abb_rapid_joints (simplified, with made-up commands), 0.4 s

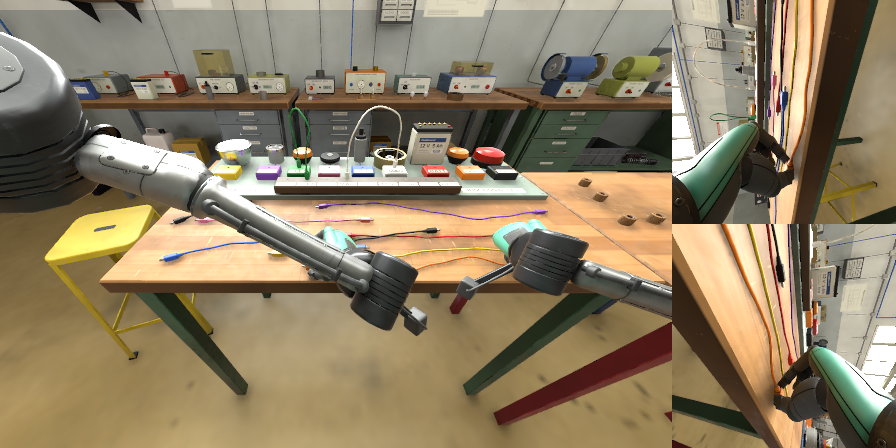R joints 64 78 -62 133 19 -91 37, 488 -378 873, 8 -71 -70, 100 4 6, 1, tips 13 34 125, 16 57 126, 6 43 73, -10 40 65, -21 39 59. L joints 124 8 -117 116 56 -99 78, 474 40 873, 24 67 -70, -96 28 -6, 0, tips 14 -36 124, 16 -59 125, 6 -43 73, -10 -40 65, -21 -39 59. Torso joints 169. Base. Head 0 27. Camera 189 0 1221, 77 0 -64, 0 -100 0
T_ROB_R: MoveAbsJ [64.0,77.6,-62.5,132.6,18.7,-90.9,37.1], v10, fine, tool0;
T_ROB_R: g_MoveTo 0.9;
T_ROB_R: Set_thumb [13.2,34.3,124.5];
T_ROB_R: Set_index [15.8,57.0,125.9];
T_ROB_R: Set_middle [6.3,43.4,73.3];
T_ROB_R: Set_ring [-9.8,40.2,65.3];
T_ROB_R: Set_little [-21.1,38.8,59.0];
T_ROB_L: MoveAbsJ [124.4,8.0,-117.4,116.1,55.8,-99.4,78.1], v10, fine, tool0;
T_ROB_L: g_MoveTo 0.2;
T_ROB_L: Set_thumb [13.6,-35.8,124.2];
T_ROB_L: Set_index [15.8,-58.7,125.4];
T_ROB_L: Set_middle [6.0,-43.2,73.3];
T_ROB_L: Set_ring [-9.6,-40.2,65.3];
T_ROB_L: Set_little [-21.3,-39.0,58.9];
Set_torso [169.1];
Set_base [0.0,0.0,0.0];
Set_head [0.1,27.0];

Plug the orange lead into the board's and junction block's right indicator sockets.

T_ROB_R: MoveAbsJ [65.1,78.1,-61.2,133.3,20.6,-91.7,36.0], v30, fine, tool0;
T_ROB_R: g_MoveTo 0.0;
T_ROB_R: Set_thumb [16.0,44.7,120.8];
T_ROB_R: Set_index [17.8,44.0,122.0];
T_ROB_R: Set_middle [6.3,43.5,69.0];
T_ROB_R: Set_ring [-9.8,40.1,61.1];
T_ROB_R: Set_little [-20.0,39.8,55.0];
T_ROB_L: MoveAbsJ [126.4,8.6,-116.5,116.8,57.5,-99.3,77.4], v30, fine, tool0;
T_ROB_L: g_MoveTo 0.0;
T_ROB_L: Set_thumb [16.5,-45.4,121.5];
T_ROB_L: Set_index [17.6,-49.4,122.6];
T_ROB_L: Set_middle [6.0,-43.4,68.7];
T_ROB_L: Set_ring [-9.5,-40.2,60.7];
T_ROB_L: Set_little [-20.2,-40.0,54.9];
Set_base [0.0,-0.1,0.0];
